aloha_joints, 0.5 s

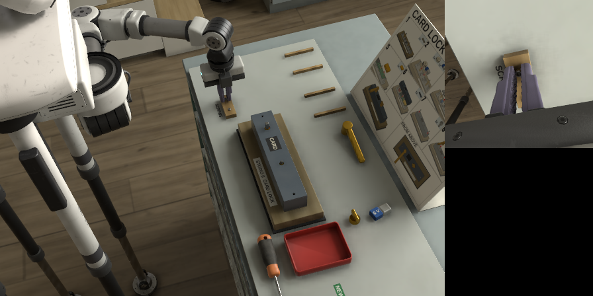R joints -98 84 93 131 96 93 57, 542 196 890, -1 1 -100, 100 0 -1, 8. Torso joints 663. Base. Camera 374 -911 2013, 8 64 -77, 97 -24 -10
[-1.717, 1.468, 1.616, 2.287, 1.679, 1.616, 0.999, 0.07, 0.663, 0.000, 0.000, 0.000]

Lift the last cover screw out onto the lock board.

[-1.718, 1.466, 1.621, 2.286, 1.683, 1.613, 1.000, 0.20, 0.663, 0.000, 0.000, 0.000]
